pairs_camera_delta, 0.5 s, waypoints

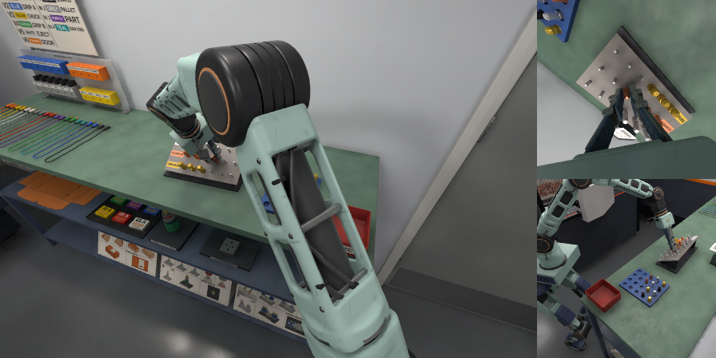R -177 -70 792, 14 33 93, -69 70 -15, 14. Base. Camera 562, 0 -75 -66

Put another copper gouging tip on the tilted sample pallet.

position x=+0 y=+1 z=+2 rotation rx=+0.1 ry=+0.0 rz=+0.0 grip=+12 | base forward=+0 left=+0 turn_left=+0.0
